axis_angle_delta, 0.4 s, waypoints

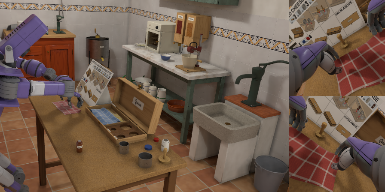R 505 192 42, 2 0 -100, 99 11 2, 34, tips 15 22 125, 21 71 125, 4 71 126, -13 72 121. L 488 362 41, 2 1 -100, -99 -11 -2, 34, tips 15 -22 124, 21 -72 126, 4 -72 125, -12 -72 122. Base. Camera -56 -1684 877, 48 80 -35, 87 -49 8

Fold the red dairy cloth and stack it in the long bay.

right position: 0.0 0.1 -2.8; rotation: 0.66 -0.74 0.09 0.2; thumb: 0.0 0.0 0.0; middle: 0.0 0.0 0.0; ring: 0.0 0.0 0.0
left position: -0.1 0.1 -2.7; rotation: 0.25 -0.83 0.50 0.1; gripper: 3.4; thumb: 0.0 0.0 0.0; index: 0.0 0.0 0.0; middle: 0.0 0.0 0.0; ring: 0.0 0.0 0.0
base: 0.0 0.0 0.0
